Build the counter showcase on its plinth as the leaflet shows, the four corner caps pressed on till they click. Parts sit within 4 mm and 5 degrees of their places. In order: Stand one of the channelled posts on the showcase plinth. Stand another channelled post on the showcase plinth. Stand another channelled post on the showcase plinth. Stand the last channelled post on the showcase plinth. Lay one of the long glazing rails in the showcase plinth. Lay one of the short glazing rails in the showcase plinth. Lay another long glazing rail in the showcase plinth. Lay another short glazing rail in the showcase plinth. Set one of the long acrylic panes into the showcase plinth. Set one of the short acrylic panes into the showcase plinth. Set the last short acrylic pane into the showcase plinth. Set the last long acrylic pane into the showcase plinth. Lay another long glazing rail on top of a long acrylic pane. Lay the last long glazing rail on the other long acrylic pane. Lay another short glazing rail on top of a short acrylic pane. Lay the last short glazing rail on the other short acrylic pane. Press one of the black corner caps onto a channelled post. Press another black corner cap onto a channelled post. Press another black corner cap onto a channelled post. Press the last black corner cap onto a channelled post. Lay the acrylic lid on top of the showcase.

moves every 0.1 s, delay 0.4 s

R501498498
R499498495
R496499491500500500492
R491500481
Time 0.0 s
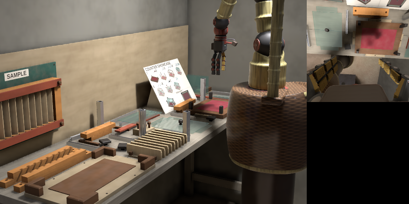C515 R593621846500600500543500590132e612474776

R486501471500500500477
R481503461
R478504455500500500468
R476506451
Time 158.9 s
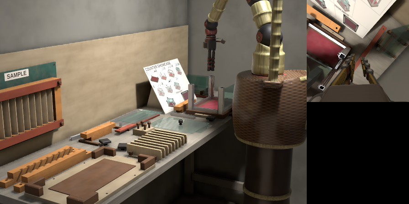C515 R591632952500600500501500600021e619493874

R484512542501519500500
R483513542501518500500
R483511538502516501500
R485509532502514501500
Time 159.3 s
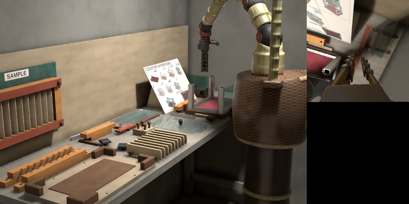C515 R586637967500600500525500597021e615507885

R490505523502510500500
R494503513501506500500
R498499505
hold
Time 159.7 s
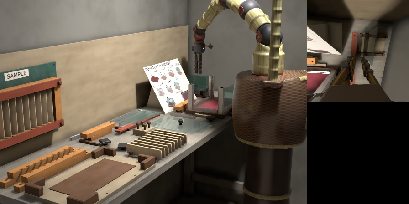C515 R579642984501600500547500588021e611525894

hold
hold
hold
hold
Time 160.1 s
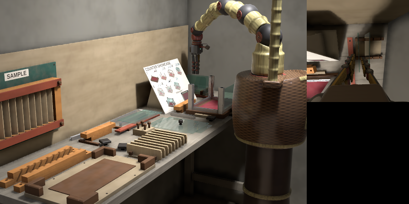C515 R577643988501600501552499586021e610530896

hold
hold
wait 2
R501506500
R501515502499501501500
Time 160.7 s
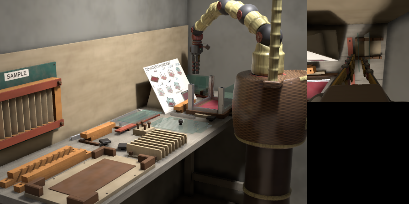C515 R577644988501600501552499586021e610530896

R501522501
R501522501
R501520498
R501517497
R501509497
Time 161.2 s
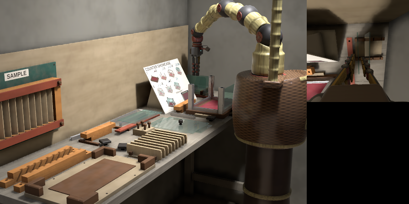C515 R577651989500600500552500585021e610536898

hold
hold
R500498498500500500479
R500498498
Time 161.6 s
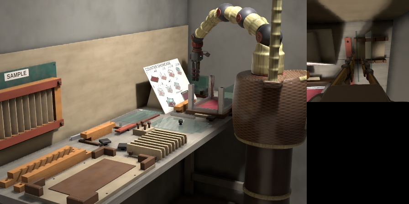C515 R577657989500600500552500585021e609540899

hold
hold
hold
hold
hold
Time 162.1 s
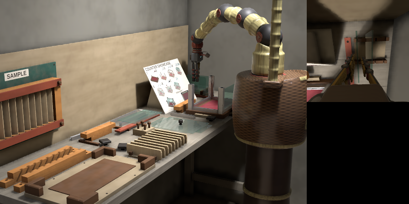C515 R577657989500600500552500585020e609541899

hold
hold
hold
hold
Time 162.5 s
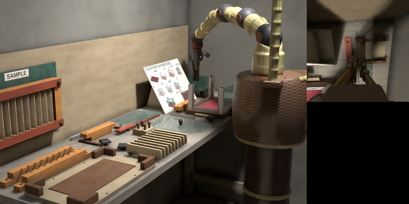C515 R577657989500600500552500585004e609541899

hold
R501492498
R501485498
R501474499
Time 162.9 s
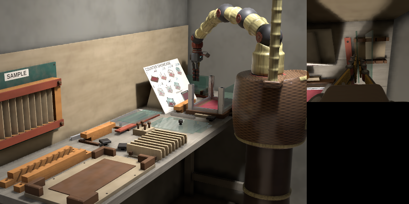C515 R577657989500600500552500585003e609541899

R501468497
R503466494
R505469490
R510472482
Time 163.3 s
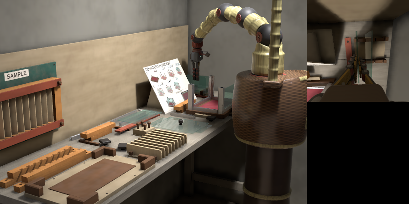C515 R577654989500600500552500585003e610537898

R515474474
R520473465
R523471459
R524469455
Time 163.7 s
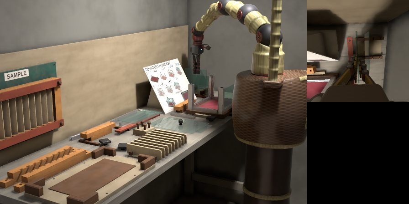C515 R579641986500600500552500585003e611525895

R525470454
R525471455
R525471455
R525471455
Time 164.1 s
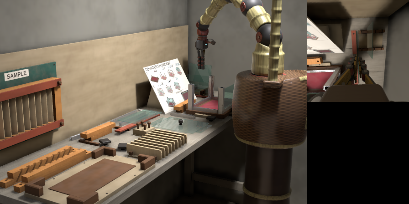C515 R586631973500600501552500585003e617504884

R525472453
R525474453
R526478452
R526484451
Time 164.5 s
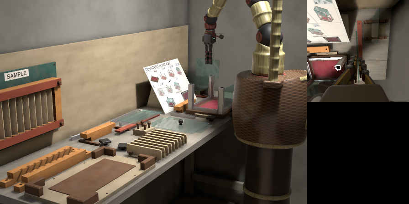C515 R597619952499600501552500585003e624487869

R526491452
R523499456e511484477
R520504464e508489484
R514506475
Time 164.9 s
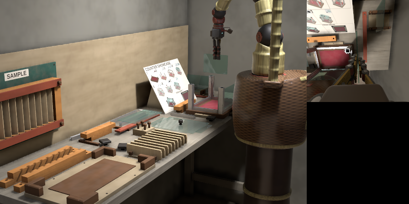C515 R608610933499600501552500585003e630474853

R509505485
R504501492
hold
hold
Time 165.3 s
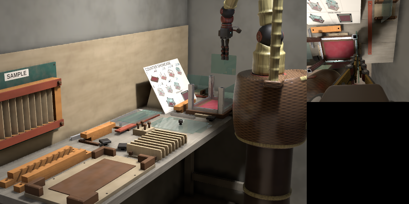C515 R616611918500600500552500585003e634468845

hold
hold
hold
hold
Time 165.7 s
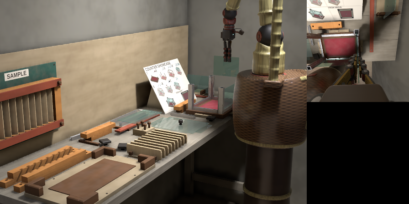C515 R616612916500600500552500585003e635468844

R500501499
R499502499
R499502499
hold
R500501498
R501504498
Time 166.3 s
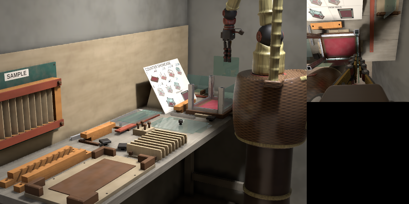C515 R616613917500600500552500585003e634469845

R501507498
R501509499
R500515499
R500522499
